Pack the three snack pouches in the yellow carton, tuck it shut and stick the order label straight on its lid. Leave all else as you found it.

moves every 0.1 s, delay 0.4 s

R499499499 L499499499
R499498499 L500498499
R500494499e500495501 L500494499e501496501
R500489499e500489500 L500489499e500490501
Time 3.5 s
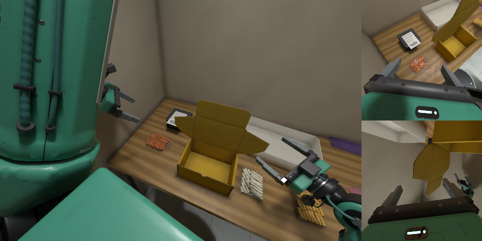C543 R575597319452507587417529452110e607646196 L456587359562573529535508407110e477477315

R499484499e500484500 L499484499e500485502
R499480499e500481501 L499480499e501482501
R499475499e501478502 L499476499e502479499
R500471499e503477504 L500472499e503477496
R500474499e502478503 L500474499e502478498
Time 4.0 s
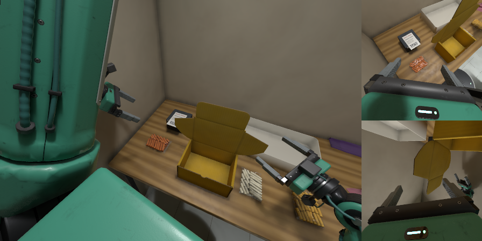C543 R575597319452507587417529452110e607647196 L457587359562573529535508407110e477478315

R500478499e500479501 L499477499e501479500
R499479499e500479500 L499479499e500480502
R499478499e500479501 L499478499e501479501
R499479499e500479500 L500479499e500480502
R500478499e500478501 L500478499e500479501
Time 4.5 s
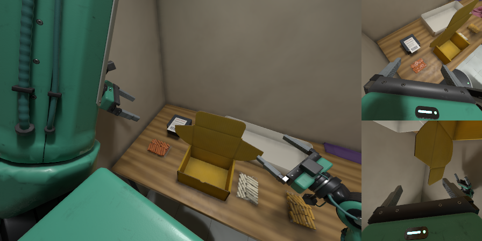C543 R575595319452507587417529452110e607647197 L457585359561573529535508407110e478478313

R500477499e501478501 L499477499e501479501
R500477499e500478501 L499477499e501479501
R499478499e500478501 L499478499e501479501
R499479499e500479500 L500479499e500480502
R499478499e500478501 L499478499e501479501
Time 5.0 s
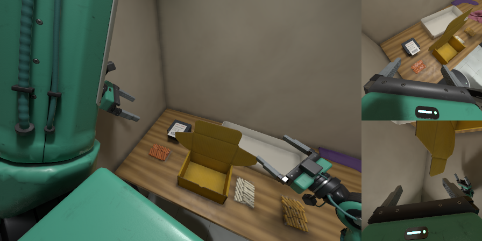C543 R575595319452507587417529452110e607647197 L457586359562573529535508407110e478478313

R499477499e500478501 L499478499e501479501
R500477499e500478501 L499478499e501479501
R500477499e500478501 L500477499e501479500
R499478499e500478500 L500478499e501479501
R499477499e500478501 L500477499e501478500
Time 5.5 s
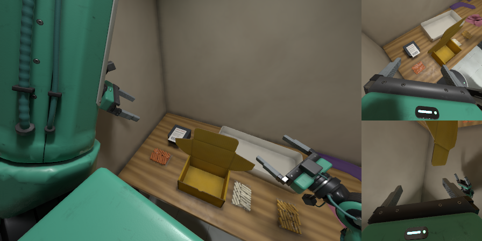C543 R575595319452507587417529452110e607647197 L456586359561573529535508407110e478478313

R499478499e500478500 L499478499e500479501
R500477499e500478501 L499477499e501479500
R500478499e500478500 L499478498e501480501
R499481499e499479499 L499481498e500481504
R499486499e498481497 L499486499e498484506
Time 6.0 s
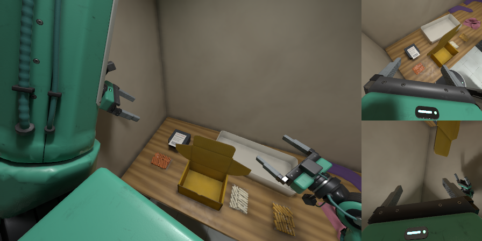C543 R575595319452507587417529452110e607647197 L457586359561573529535508407110e478478313

R499492499e499488498 L500492499e499490504
R499496499e500496500
hold
L499498499
L499498499
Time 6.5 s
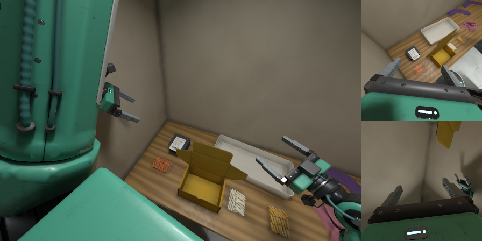C543 R575597319452507587417529452110e607647196 L456587359561573529535508407110e477478315

hold
B500498501
B500490508
B501477520
B502462533
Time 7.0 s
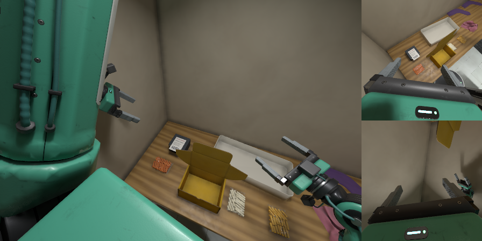C543 R575597319452507587417529452110e607646196 L456587359561573529535508407110e477477315

B503450542
B503442548
B503438551
B503439551
B503445547
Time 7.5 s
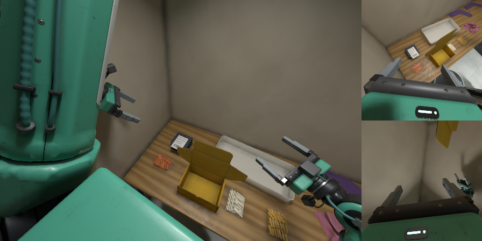C543 R576596319452508587417529452110e606646194 L457588359562573529535507407110e479477315

B503454539
B502466529
B501480517
R496499500
hold
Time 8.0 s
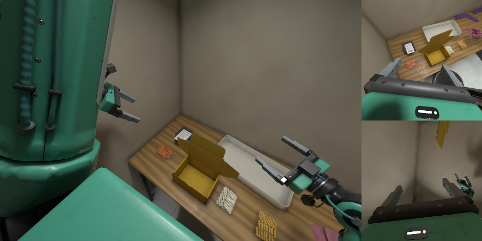C543 R575597320452507587417529452110e603646196 L456587360561573529535508407110e476477317

hold
hold
hold
hold
hold
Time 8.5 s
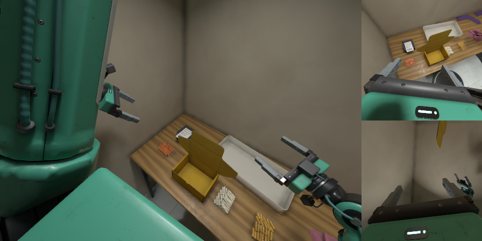C543 R574597319452507587417529452110e607646196 L456587359562573529535508407110e477477315

hold
hold
hold
R498500497499497505500 L500508506500493502500
R496501495498493510500 L500518515501486505500
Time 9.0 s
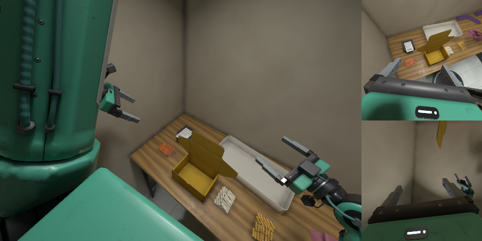C543 R575597319452507587417529452110e606646196 L456587359561573529535508407110e477477315

R495503494496490516500 L500529525502478507500
R494504494495488521500 L499536532503474509500
R493505493493487526500 L498540535504473509500
R493506493491488528500 L498541535506476509500
R493507493489489530500 L499542536508479508500
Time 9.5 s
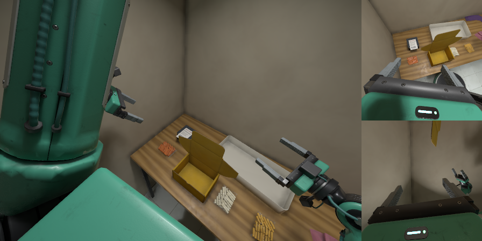C543 R574597318446504584418520446110e607646195 L457592364554576537547510412110e481480317

R494508493488489530500 L499542538510484508500
R496509494486490531500 L501542539513491508500
R498510495484492531500 L503540540516499509500
R498511495482493531500 L506538540520509512500
R499513495481494530500e484505489 L507535538522518515500
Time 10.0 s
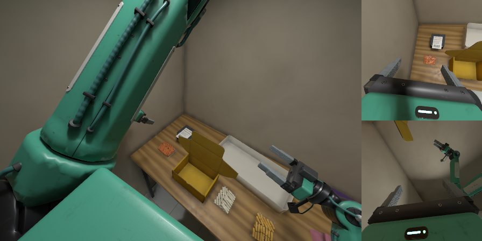C543 R571601315431486571434472431110e601649193 L457614382522576561576526440110e498498327

R500515496480495529500 L508529532523525517500
R501516497478496529500 L508522526523528518500
R501517497477497528500 L509517520523529520500
R502519496476497527500 L509514515522530521500e496562504
R503521496475498525500 L509512511521530522500e492558502
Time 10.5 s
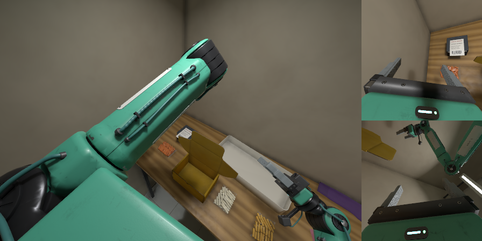C543 R570607313435470569473424441110e591652188 L459635402517557580561558446110e513535337

R503522496475499524500 L507511509521529523500e491554499
R504523496475500523500 L507511507521528525500e491551496
R504524495474501522500 L507510505521528526500e490547494
R504525494473502521500 L507510503522527527500e491545491
R504525494474503520500 L507509501522526527500e491541489
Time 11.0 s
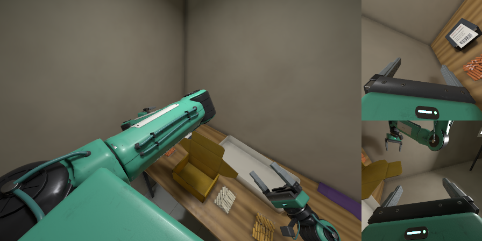C543 R572617312446473580519404481110e593650178 L464643411544536582505590457110e514570340

R504525494475503518500 L507510500522526528500e491539488
R504524494476504516500 L506511500522525529500e491536487
R504524493478505515500 L505512499522524530500e492534485
R504523492479506514500 L505512497522524530500e493532483
R504523492479506513500 L504512496521524531500e494531482
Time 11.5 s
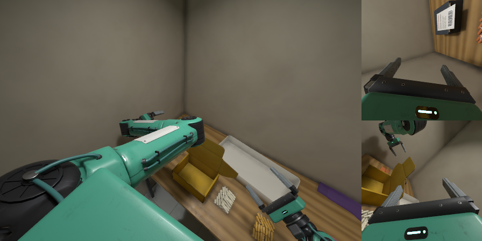C543 R574631310455494589555420522110e610638169 L468650414565534568450586505110e509595337

R506524491479508511500 L504513496521523531500e494530480
R506527489478510512500 L504514496520523531500e494528479
R506529487477513512500 L503514495519524531500e493527479
R507530485477515512500 L502515494517524531500e493526478
R508530484478517511500 L502516494515524531500e493525477
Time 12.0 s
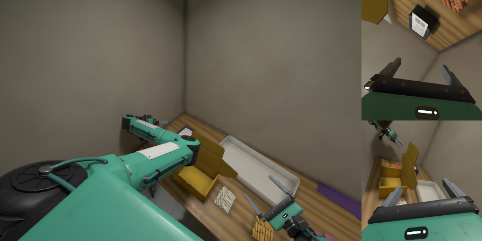C543 R577643306464520591576450541110e637613176 L471656413570549553429537559110e505613328

R508530484480520510500 L502517493513524531500e492523477
R508529484482522510500 L502518493511524530500e492522478
R508528483483524509500 L502518493509524530500e490521479
R508526482485525508500 L502518493506524530500e489519480
R509525482487526506500 L501519492503524530500e488517482
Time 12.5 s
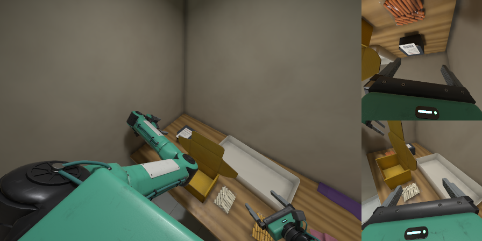C543 R582659299481549585594484530110e646601184 L473665410557571542459480589110e501627317

R509525482489527505500 L500520492500524530500e487516485
R509523482491528504500 L500519492497524530500e486514489
R508521482493528502500 L500518492495523529500e486511492
R508518483494526501500 L500517492493521527500
R507515484496523500500 L499515493492518524500
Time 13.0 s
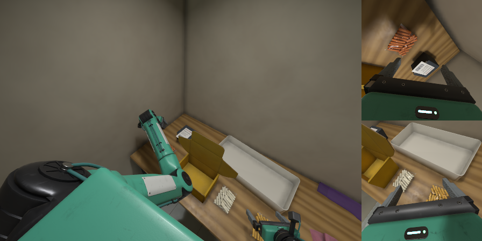C543 R587674290508570571599501488110e643608186 L474675406528591532518462591110e496638306

R505511488498518499500 L499512494493513518500
R503508491499512499500 L499507495495509511500
R502503495499506500500 L499503497498504505500
R500500498
L500500500500500500500
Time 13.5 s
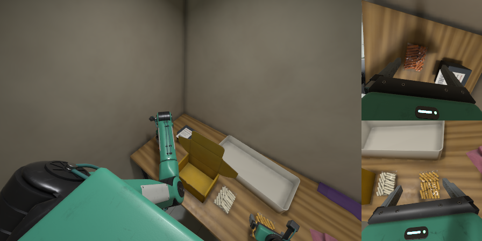C543 R592684282534577553583501445110e635620187 L474685402491598517564493577110e489643302

L499499500
hold
L499499499
L499499498
R498499499
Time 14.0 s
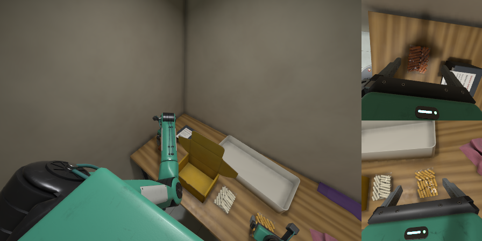C543 R592685280539578549579500438110e632623187 L474686402485598514568500573110e487644302

hold
hold
hold
R503506499500501499500 L497507499500501500500
R508513499500502499500 L495515498500502500500
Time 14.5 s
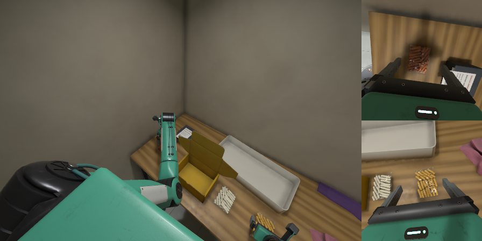C543 R592685280538578549579500438110e632623187 L474686401485598514568500573110e487644302

R512523502500503500500 L494523498500502500500
R514528504500503500500 L495527499500502500500e495503498
R513530507 L495529499e495502499
R510527509 L496527500500501500500e494502501
R507523508 L496523501e494502502
R505519506 L497519502
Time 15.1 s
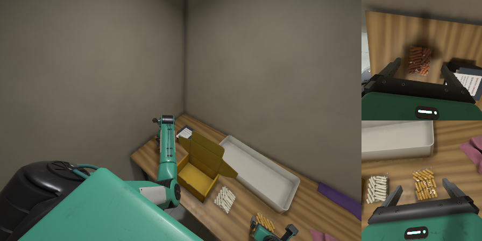C543 R595690280540578548577500436110e631624187 L473692401485598514569500572110e485646301

R503515503 L497515502
R501511502 L497511502
R500506501 L498506501
hold
hold
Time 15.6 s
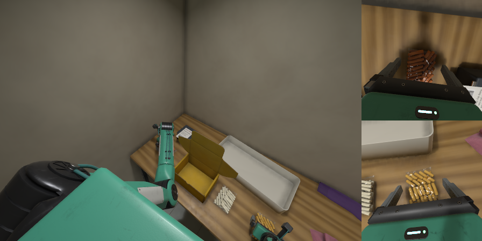C543 R601704284541578548576500435110e629627189 L471705401485598514570500571110e482647301

R500499499500500500460 L499499499500500500460
R500499499500500500460 L499499499500500500460
R500499499500500500460 L499500500500500500460
R499499500500500500463 L499500500500500500490
R499499500 L500500500500500500490
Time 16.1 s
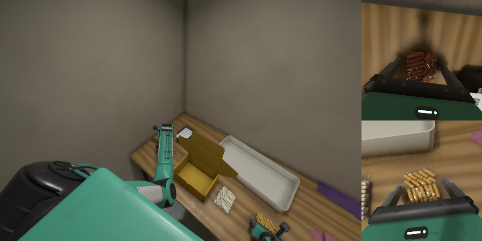C543 R601708285541578548576500435110e628629190 L470708402485598514570500571110e481647301

L499499499500500500490
L499499499500500500490
L499499499500500500490
L500499500500500500490
hold
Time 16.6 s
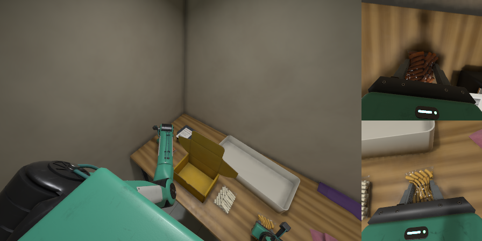C543 R601707285541578548576500435043e628629190 L470709402485598514570500571061e481647302

L499500499
hold
hold
hold
R499490499e504495502 L499489499
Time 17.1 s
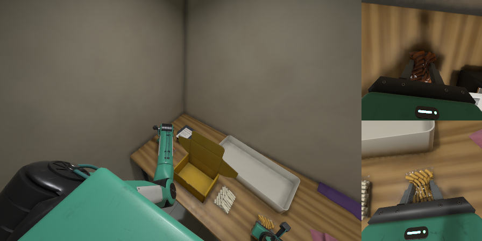C543 R601707285541578548576500435043e628629190 L471708402485598514570501571042e481647302

R499479499e507492501 L499478499
R500467500e510489499 L500465500501500500500
R498460500e510488499 L499458499502501500500
R494457501500500501500e510488501 L497456500506503504500
R489458503500500502500e508492505 L493462501512505508500
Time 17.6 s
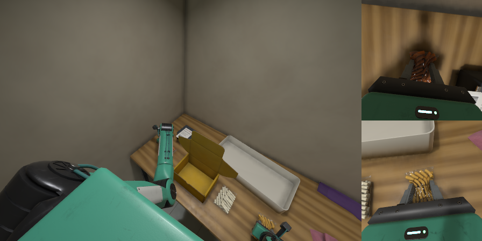C543 R601705285541578548576500435043e628628190 L470706402485598514570501571042e481647301

R483463506500500503500e504497509 L491473502518508512500
R477469508499500504500e500502514 L489483502522511515500
R470473513499499505500e495508522 L488487502524514516500e469520460
R463476517499499505500e490514528 L488488501524517515500e453522461
R458478521500499505500e484518535 L489489499522520514500e447518461
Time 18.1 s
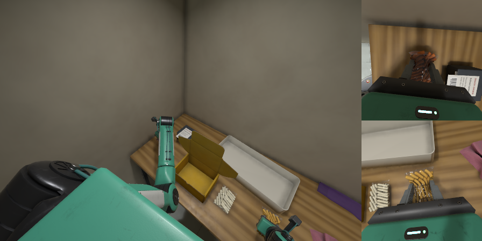C543 R598685286539579548576501435043e633622190 L469686403479594527574497567042e484647297

R455480523499500505500e480520540 L491490496520524512500e445513462
R454483525499500504500e475520544 L493491492517528510500
R454485526499499503500e471519545 L495492489514530507500e416502473
R453488527e468517545 L499494485510532504500e396492485
R454490529500500502500e466515545 L502497481506533502500
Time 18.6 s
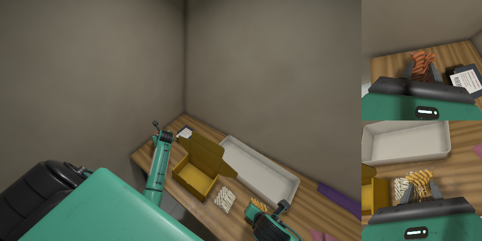C543 R581673294531582547577507436043e630627202 L463680403472567569591497540042e466657277

R454493529e464512544 L506499477502534500500
R455495529e462509543 L509498474500534498500
R457497530499499499500e460506542 L513497469497533498500
R458498531e459504540 L517495465493532500500
R459500531500500498500e459500538 L522493461490531504500
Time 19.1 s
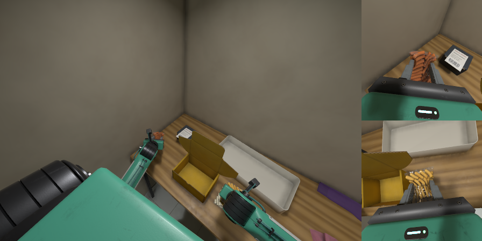C543 R558666309527585546577510437043e615637225 L463677396511550586599502486042e423656265

R461502530500501496500e459497536 L526490457487529508500
R466504528500500495500e460495533 L528488457485523514500e471428577
R471505526500500495500e464494528 L526487462485517518500e490439577
R480505520500500495500 L517488473488511517500e503463555
R487504513500500496500 L510490483492506513500e508485531
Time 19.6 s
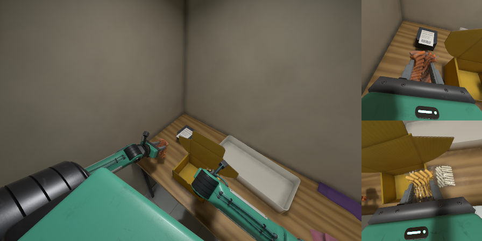C543 R536666326529584545577507436043e595640246 L472674379553559561576499435042e379627281

R493502504 L505493491496503507500
hold
hold
L500499499
hold
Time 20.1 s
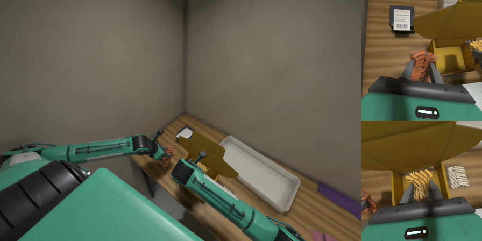C543 R524669337537582544577500436043e578637259 L482669364547581535560500420042e373604309

hold
R501499498 L501498500
R502499498 L502498500
hold
hold
